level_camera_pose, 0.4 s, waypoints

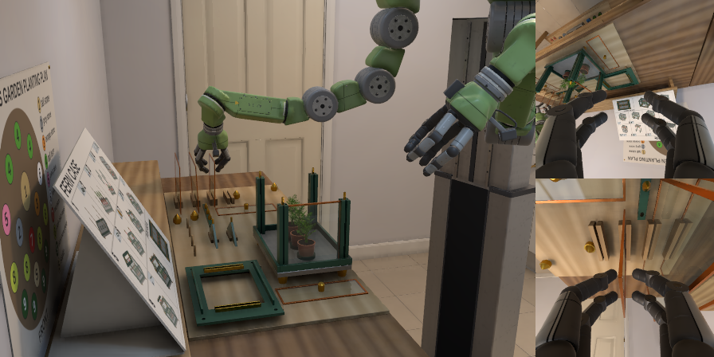R -183 417 1638, -11 87 49, -97 1 -23, 20, tips 18 -18 147, 18 19 147, -18 18 147, -18 -19 147. L 264 214 890, -63 77 12, -19 0 -98, 52, tips 18 34 147, 18 -33 146, -18 -33 146, -18 34 146. Base. Camera 550, 0 27 96, 100 1 0
R454604660489587549403501477020t500500500i500500500m500500500r500500500 L566554472437577512481500402052t500500500i500500500m500500500r500500500 B500500500

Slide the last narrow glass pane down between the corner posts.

R454604660489587549403500477010t500505500i500495500m500495500r500506500 Lt500499499
